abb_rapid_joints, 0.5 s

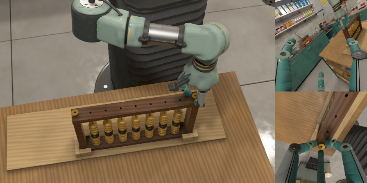R joints 106 18 -99 83 -109 106 46, 537 -59 1058, 0 0 -100, -96 27 0, 26, tips 0 -21 146, 19 10 146, -18 9 146. L joints 16 35 35 119 -110 95 -149, 463 328 1140, 67 -74 -7, -74 -67 -4, 142, tips 0 82 147, 71 -41 147, -71 -41 147. Torso joints 383. Camera 1042 -401 2013, -50 17 -85, 31 95 0
T_ROB_R: MoveAbsJ [105.5,17.5,-98.8,83.2,-108.6,106.3,46.0], vmax, fine, tool0;
T_ROB_R: g_MoveTo 25.5;
T_ROB_R: Set_thumb [0.0,-20.9,146.1];
T_ROB_R: Set_index [18.9,9.7,146.2];
T_ROB_R: Set_middle [-17.9,9.2,145.9];
T_ROB_L: MoveAbsJ [15.6,35.2,34.9,118.6,-109.7,94.7,-149.3], vmax, fine, tool0;
T_ROB_L: g_MoveTo 142.1;
T_ROB_L: Set_thumb [0.0,82.0,146.6];
T_ROB_L: Set_index [71.1,-41.0,146.5];
T_ROB_L: Set_middle [-71.1,-41.0,146.5];
Set_torso [383.4];

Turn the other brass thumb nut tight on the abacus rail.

T_ROB_R: MoveAbsJ [108.5,17.4,-98.5,82.4,-107.2,108.8,44.2], vmax, fine, tool0;
T_ROB_R: g_MoveTo 35.6;
T_ROB_R: Set_thumb [0.0,-25.6,146.1];
T_ROB_R: Set_index [22.0,13.5,146.2];
T_ROB_R: Set_middle [-22.5,13.3,146.6];
